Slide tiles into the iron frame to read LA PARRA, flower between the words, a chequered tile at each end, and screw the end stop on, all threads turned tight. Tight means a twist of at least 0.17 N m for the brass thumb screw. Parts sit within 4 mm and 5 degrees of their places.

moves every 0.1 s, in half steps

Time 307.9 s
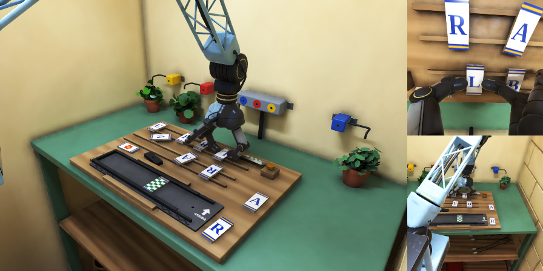C527 R518620455499600501423499564026t500473659i530625657m500523661r470621660e470467392

Rt500503498i500493506m500494497r500499501
Ri500493506r500496504
Rt500504498i500492506m500494497r500494505
Ri500492506r500494504
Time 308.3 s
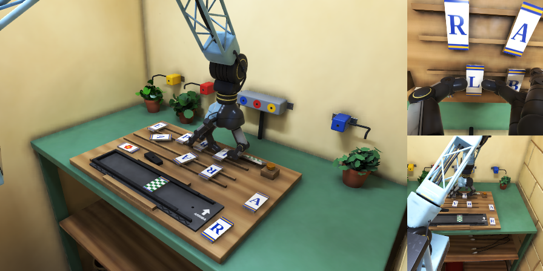C527 R518620455499600501423499564027t500473658i530616664m500523660r470616665e470467392

Ri500492506r500494504
Ri500492505r500495503
Ri500492505r500493505
R502498500i500494504m500495498r500493504
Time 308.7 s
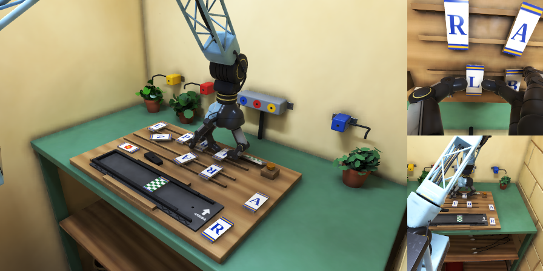C527 R518620455499600501423499564027t500473658i530607670m500523660r470612668e470467392

R502494500t500503499r500495503
R500488498i500499500r500498501
R500484498500502500500i500502498r500499501
R497482494500510500500i500504497m500496498r500501500
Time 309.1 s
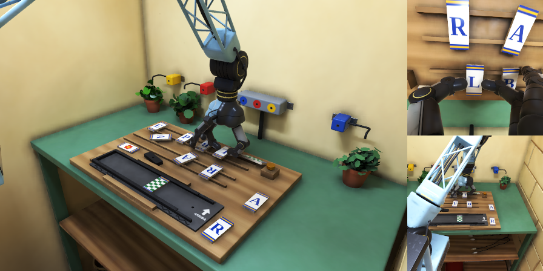C527 R518617454499600501424498565027t500473658i530606670m500523660r470609669e469466391

R497482484500520500500i500505497r500501499
R490486471500540500500i500504498r500502498
R487490456500560500500
R483496442500578502500i500502499r500502498
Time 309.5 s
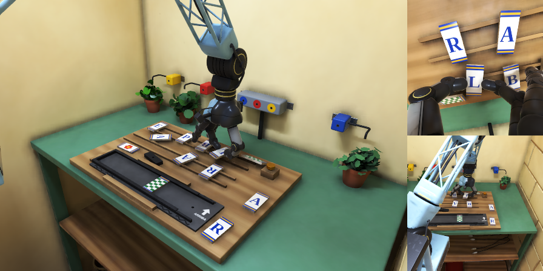C527 R516615448500600502449498586027t500473658i530611668m500523660r470610668e465461391

R481498432500590502500r500502499
R480500427502598500500t500502499i500501499
R480498427500598500500
R478500427500598500500
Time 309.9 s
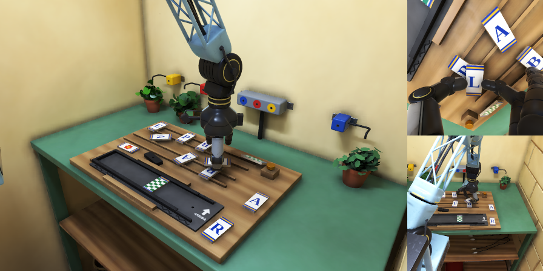C527 R511615433501600503516497599027t500472658i530612667m500523660r470612667e458453391

R478500429500598500500
R478498429500598500500
R478498427500598500500
R480500427500600500500
